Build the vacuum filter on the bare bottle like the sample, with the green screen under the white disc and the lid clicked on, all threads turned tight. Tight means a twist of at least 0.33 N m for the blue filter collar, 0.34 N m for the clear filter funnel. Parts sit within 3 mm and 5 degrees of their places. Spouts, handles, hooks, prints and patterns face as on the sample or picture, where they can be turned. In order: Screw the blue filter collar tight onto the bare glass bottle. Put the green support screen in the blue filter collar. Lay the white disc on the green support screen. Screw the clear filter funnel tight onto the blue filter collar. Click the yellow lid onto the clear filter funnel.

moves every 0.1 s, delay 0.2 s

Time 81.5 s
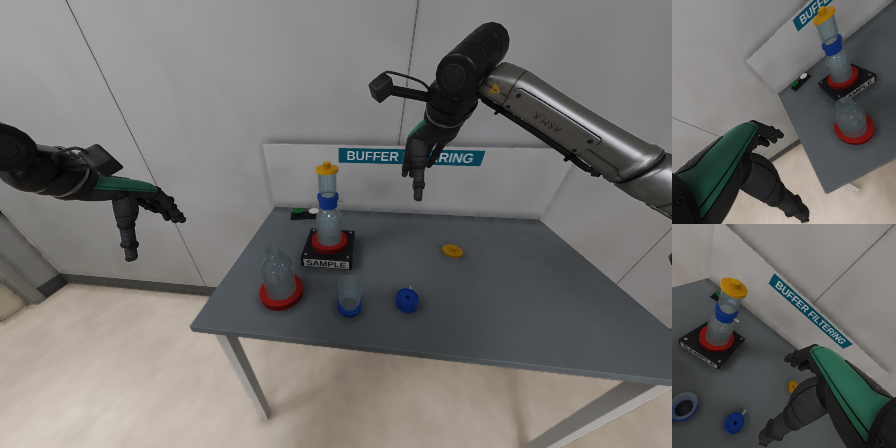C534 R540545356500600500510500600096t515488623i521606624m504606625r487607622l472604602e595535280 L416560334500600500491500400096t515512623i521394624m504394625r487393622l472396602e384568254

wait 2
Li501500500r500511501l500502501
Li502500500m501500500r500542494l502524507
Li502500500m502500500r502563467l506554496
Lr503550448l507560468
Ll505537455
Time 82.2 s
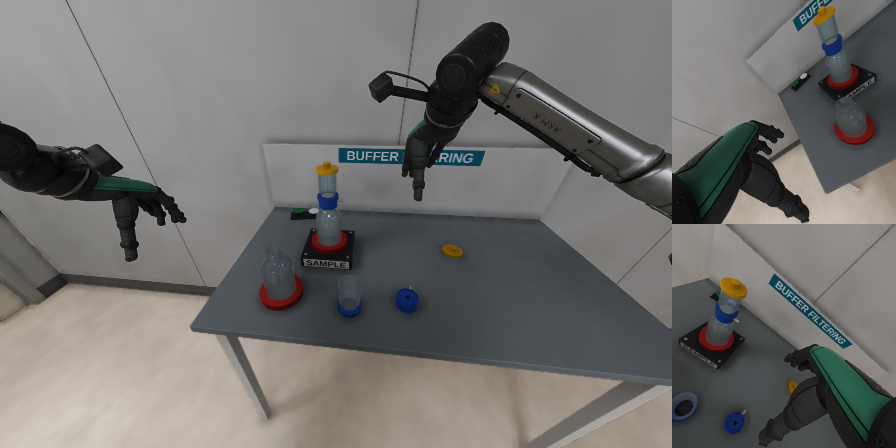C534 R540545356500600500510500600096t515488623i521606624m504606625r487607622l472604602e595535280 L416560334500600500491500400096t515512623i523395624m505394625r488439612l474425609e384568254

Ll501510466
Ll500500486
Li500502501r500499495l500499494
R509504496500501503500 L511503501500495500500t500494501i500509501m500506500
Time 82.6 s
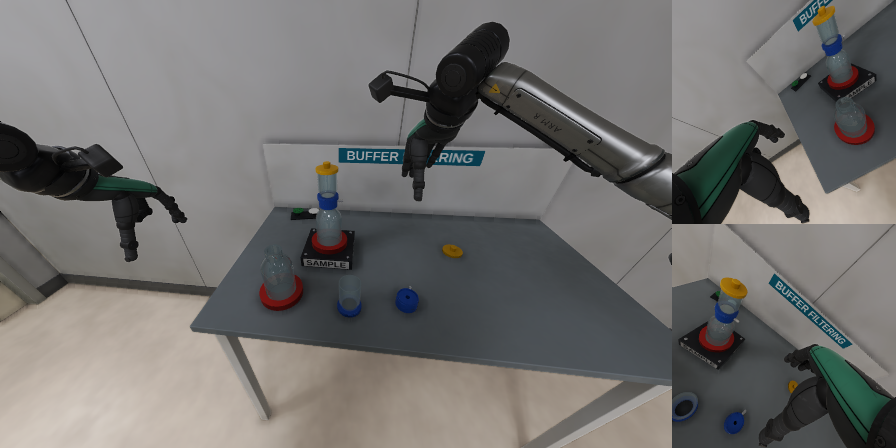C534 R540545356500600500510500600096t515488623i521606624m504606625r487607622l472604602e595535280 L416560334500600500491500400096t515512623i523394624m506394625r490461570l478462563e384568254

R523510490501502509500 L527508502500488500500t500489501i500514501m500512500
R537516485502503514500 L542513503500485500500t500488501i501512500m500512500
R545520482502503516500 L552515504500486500500t500489500i501503500m500511500e510496523
R547522481502504517500 L555517505500489500500t500495500i500503500m500505500e515498529
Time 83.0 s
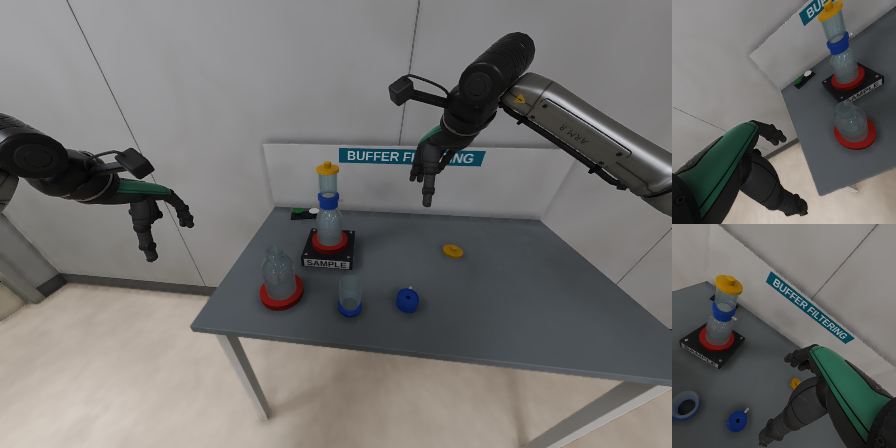C534 R548549353489599502512499599096t515488623i521606624m504606625r487607622l472604602e605540273 L425564335500600500505500400080t515502624i523408626m506405625r490460566l479461560e386568258

R546522481502504518500 L554517505500492500500i500502500m500501500e520500531
R545523481503504518500 L554518505500494500500t500489501i499508500m500505500r500500498l500500498e525504532
R545522480503504518500 L554517505501495500500t500498500i500501500m500502500r499500500l501500500e532508532
R546523480503504518500 L554518505500496500500t500491500i500503500m500505500r500500499l500500499e537513530
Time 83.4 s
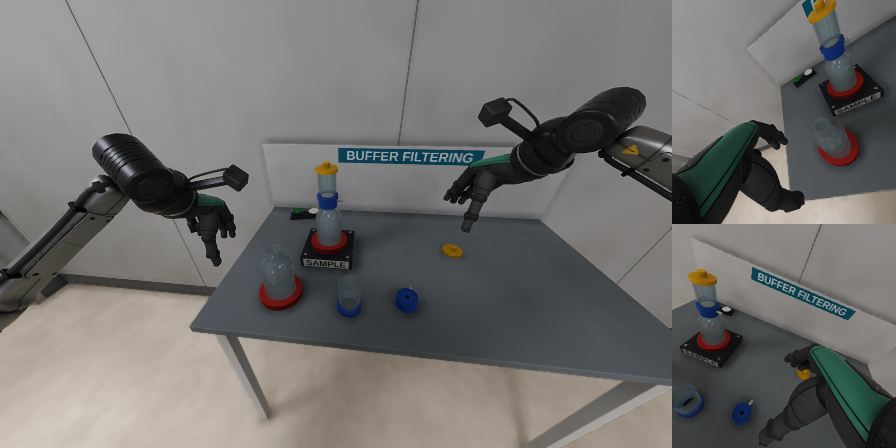C534 R566558345464593507518499598096t515488623i521606624m504606625r487607622l472604602e622548250 L448571338500600500518500402068t515495625i524412626m506410625r490460566l478461559e394568271

R547522480503504518500 L554517505500497500500t500504500i500497500m501499500r500500501l500500501e540512527
R544521481504504516500 L554517505500498500500t500504500e540510524
R539519483504503515500 L553518504501498500500m500498500
R532515487503503512500 L553518505501498500500
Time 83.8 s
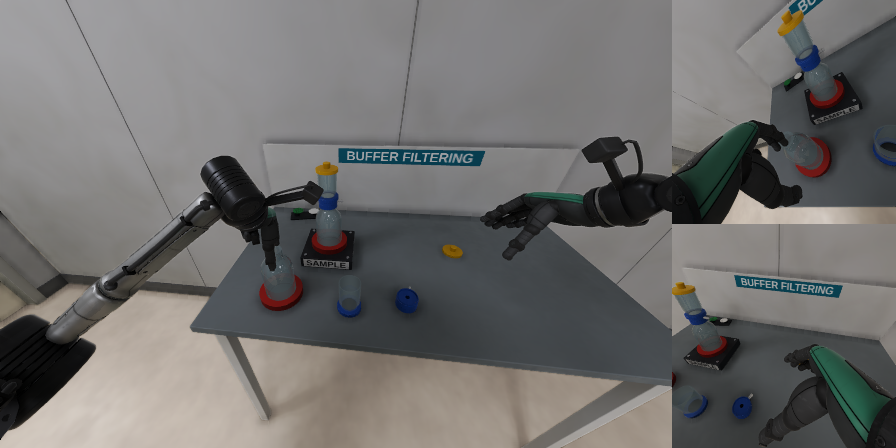C534 R585568337442580514524500597096t515488623i521606624m504606625r487607622l472604602e629543225 L471579340500600500524500403066t515493625i523412626m507412625r490460566l478461560e411572283

R524511491502503509500 L553517506500498500500
R514507494501502506500 L553518505500498500500
R506503498 L553518505501498499500
L553517505501498499500e542497509
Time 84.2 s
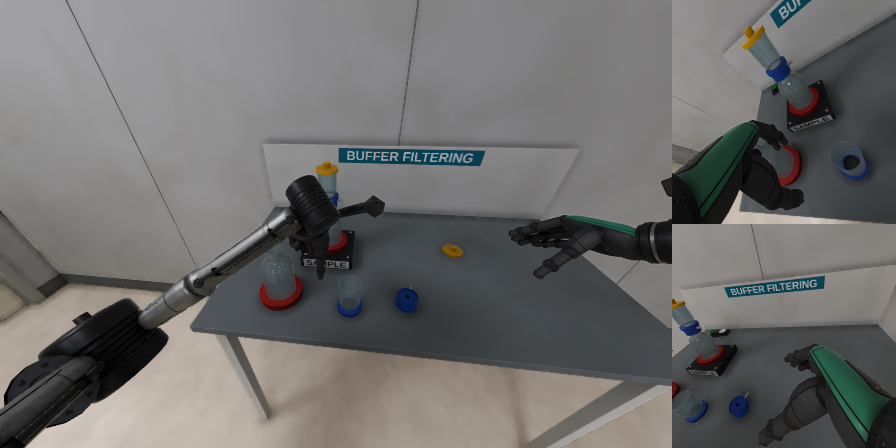C534 R595572333432571519527500596096t515488623i521606624m504606625r487607622l472604602e630536215 L494586343499600500527500404068t515495625i523411626m506412625r490460566l478461560e430575290

L553517505500498500500e539486512
L553517505500498500500e538479512
L553517506501498499500e542484506
L553517506501498499500e547488500
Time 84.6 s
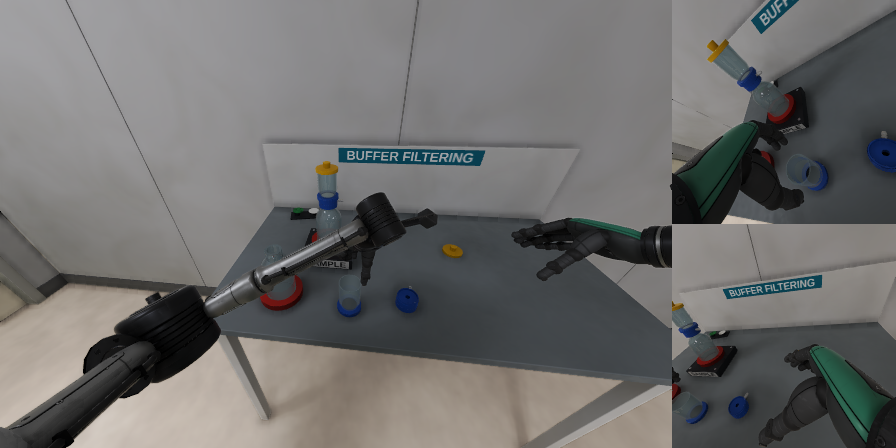C534 R595573333432571519527500596096t515488623i521606624m504606625r487607622l472604602e630536215 L518594345499600500530500405068t515495625i523411626m506412625r490460566l478461560e448570294

L553518505500498499500e549482498
L548520505500498499500e544476497
L540525505501498499500e539477495
L526526504e528485494
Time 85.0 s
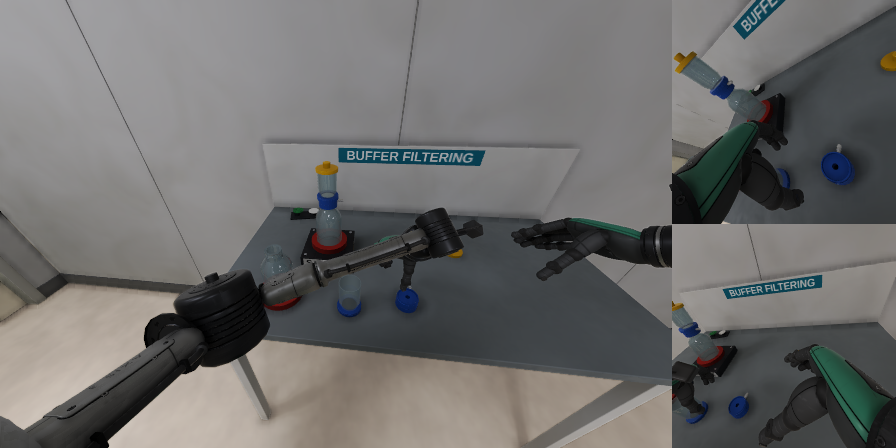C534 R595573333432571519527500596096t515488623i521606624m504606625r487607622l472604602e630536215 L540602347499600500533500406068t515495625i523411626m506412625r490460566l478461560e469562294

L512523502e514493496
L503516501e504498499
hold
hold
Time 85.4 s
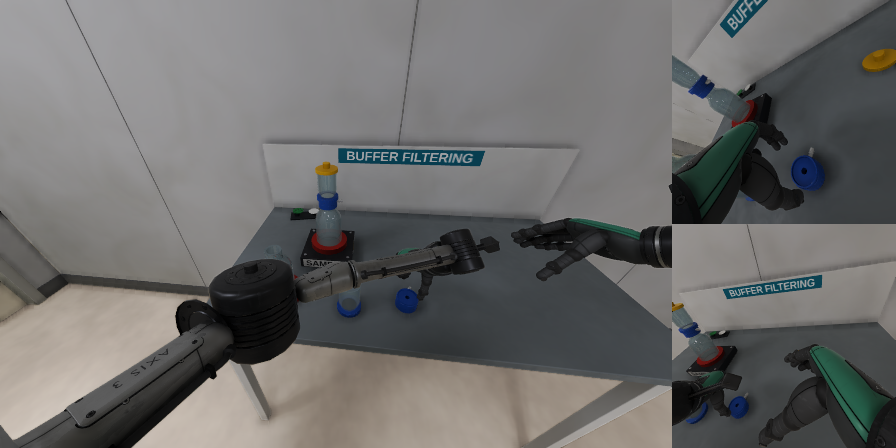C534 R595573333432571519527500596096t515488623i521606624m504606625r487607622l472604602e630536216 L548612348499600501534501406068t515495625i523411626m506412625r490460566l478461560e477558292

hold
L499500500
hold
hold
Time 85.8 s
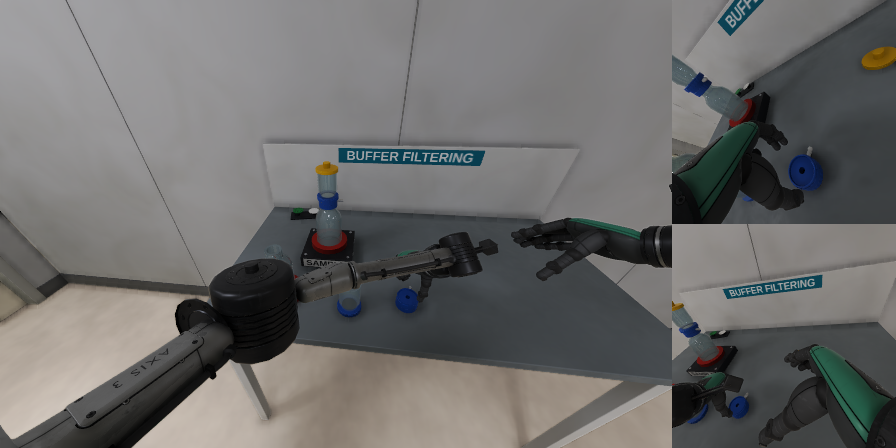C534 R595573333432571519527500596096t515488623i521606624m504606625r487607622l472604602e630536215 L547612348500600501534501406068t515495625i523411626m506412625r490460566l478461560e476558292

L500502500
L502511500
L503522499
L503526498
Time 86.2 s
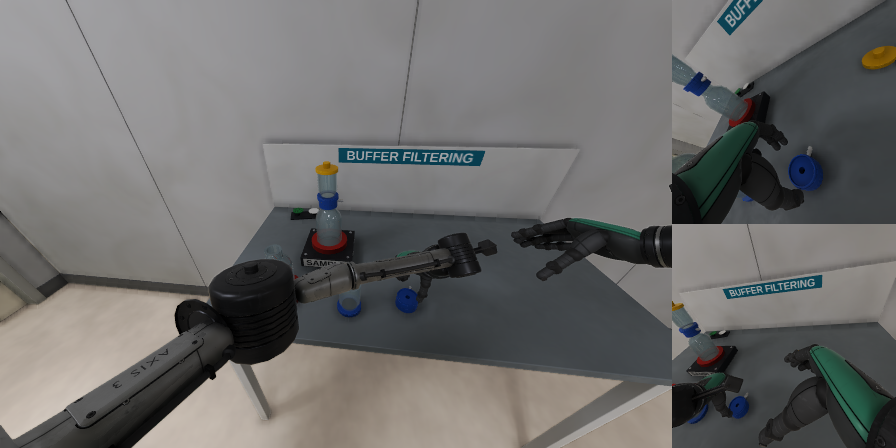C534 R595573333432571519527500596096t515488623i521606624m504606625r487607622l472604602e630536215 L548614348500600500534501406068t515495625i523411626m506412625r490460566l478461560e477559292

L502523499
L500518500
L499512500
hold
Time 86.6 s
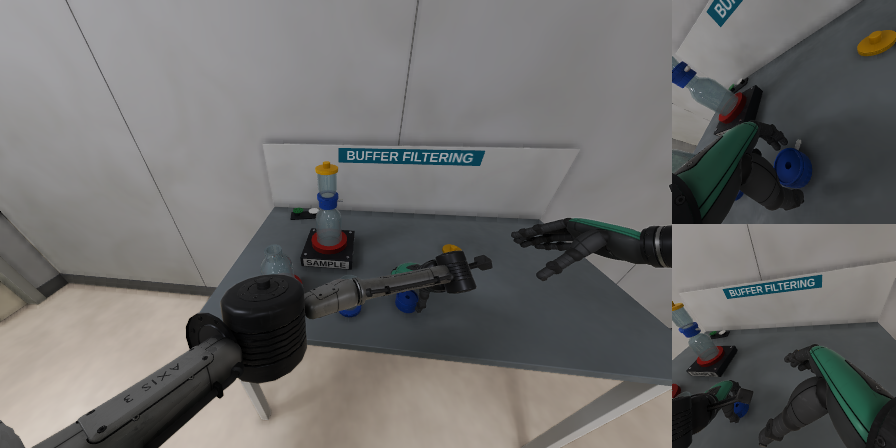C534 R595573333432571519527500596096t515488623i521606624m504606625r487607622l472604602e630536215 L548624348499600500534501406068t515495625i523411626m506412625r490460566l478461560e480563289

L500501500
hold
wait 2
L500500500500499500500t500496500i500504500m500505500
hold
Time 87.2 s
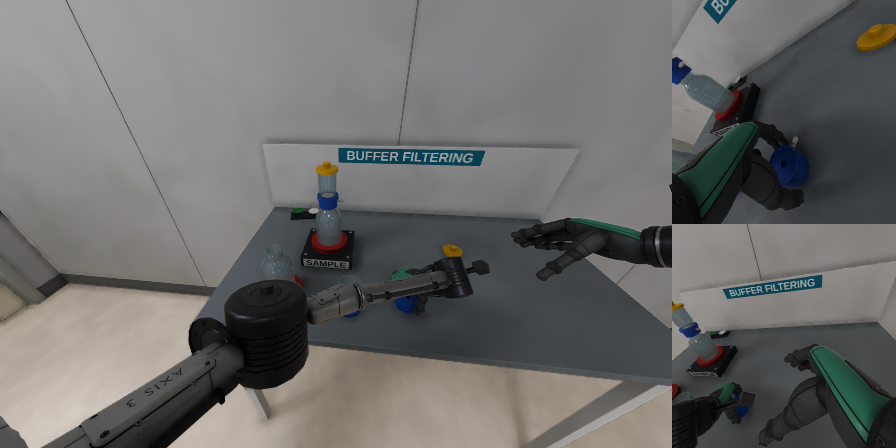C534 R595573333432571519527500596096t515488623i521606624m504606625r487607622l472604602e630536215 L548626348500600500534501406068t515495625i523411626m506412625r490460566l478461560e480564288

L500500500500499500500i500504500m500505500
Lt500497500i500504500m500505500
Lt500497500i500504500m500505500
Lt500496500i500504500m500505500
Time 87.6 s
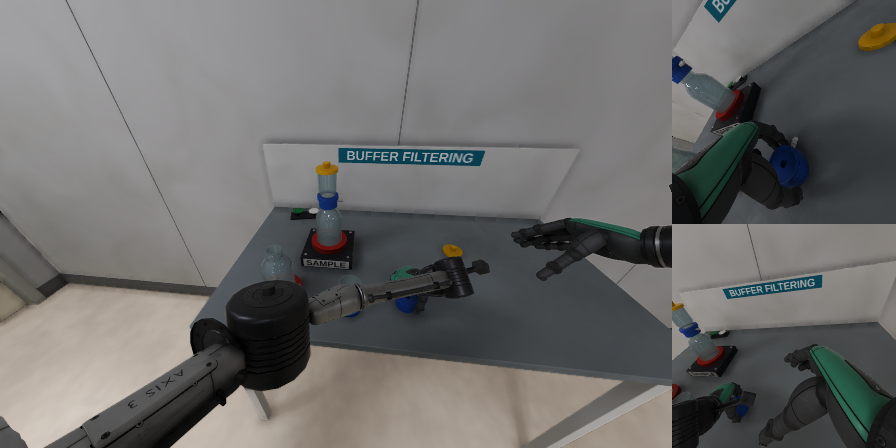C534 R595573333432571519527500596096t515488623i521606624m504606625r487607622l472604602e630536215 L548626348500600500535501406059t515491625i523416626m506418625r490460566l478461560e481564288

Lt500496500i500504500m500505500
Lt500501500i500505500m501500500
Li500505500
Li500506500
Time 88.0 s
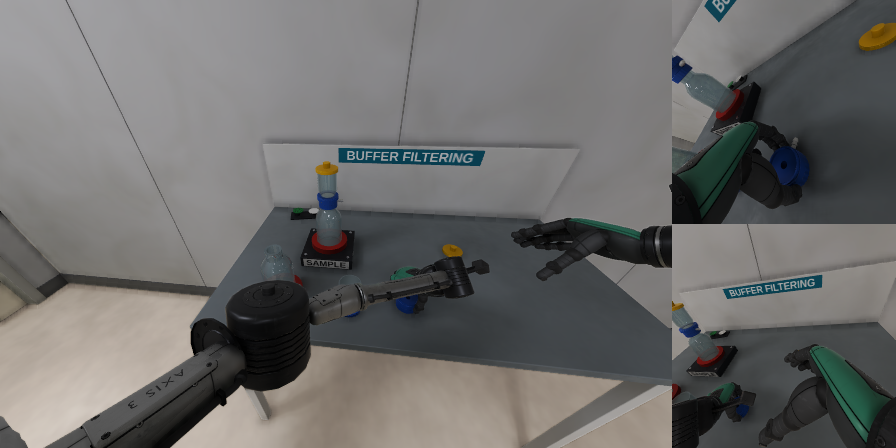C534 R595573333432571519527500596096t515488623i521606624m504606625r487607622l472604602e630536215 L548626348500600500535501406053t515489625i523421626m506421626r490460566l478461560e481564288

Lt500489499i500504499m499506499r500500499l501500499
Lt501476496i499508498m499511497r500500497l501500497
Lt502468494i499512497m499514496
L500498500t502471494r500500497l501500497
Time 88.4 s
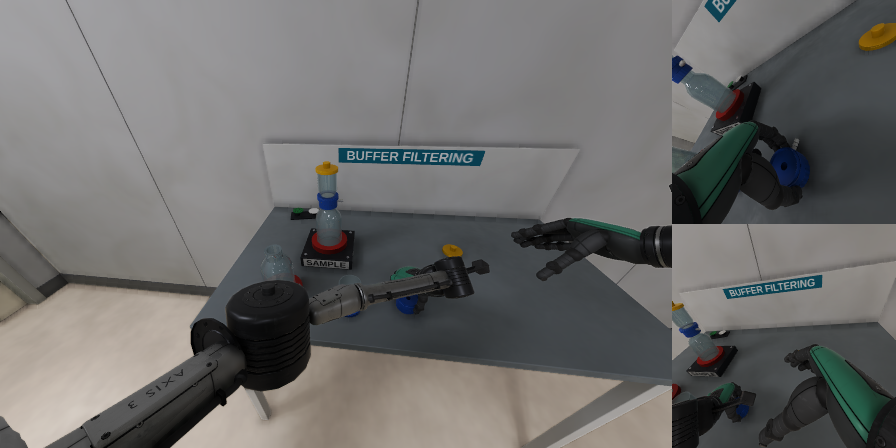C534 R595573333432571519527500596096t515488623i521606624m504606625r487607622l472604602e630536215 L548626348500600500535501406050t515488624i524424625m506423625r490460565l479461559e481564288

L500487500t502470494i499515497m500516496r500500497l501500497
L500475500500501500500i498516497r500500497
L500473499r500500497l500500498
L500479499t503470493r500500497l500500498
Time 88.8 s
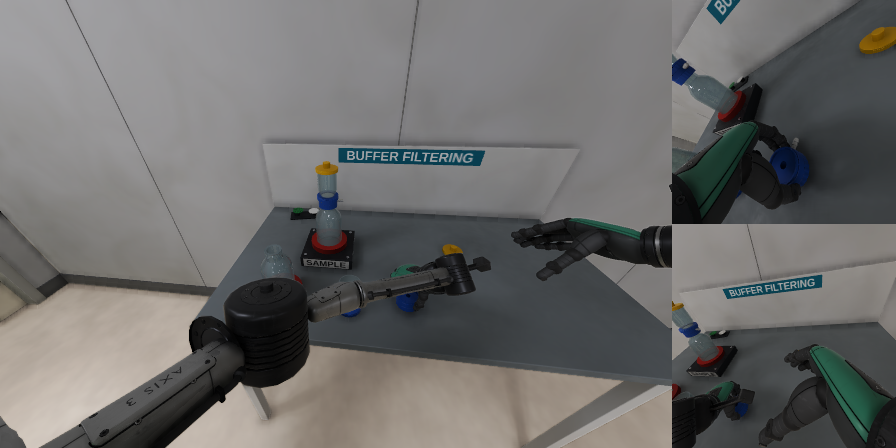C534 R595573333432571519527500596096t515488623i521606624m504606625r487607622l472604602e630536215 L548621348500600501535501406047t515486624i524425625m506423625r490460561l479461555e479562289

L499488499e497493504
Li498514497r500499498l500499498
L500500500
hold
